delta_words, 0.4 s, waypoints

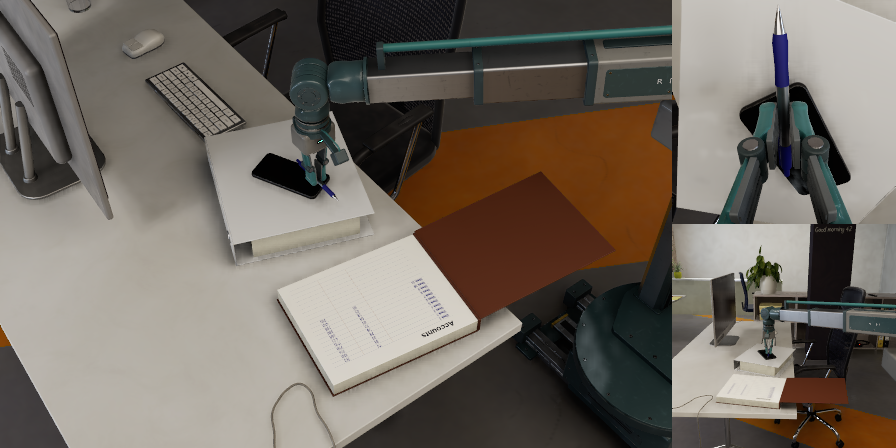R -76 1253 1263, 0 100 1, -81 0 -58, 8. Base. Camera 2112, -2 74 67, 100 3 0

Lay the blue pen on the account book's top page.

R right 60 down 3 near 150 tipaway 0 close 8 B500500500
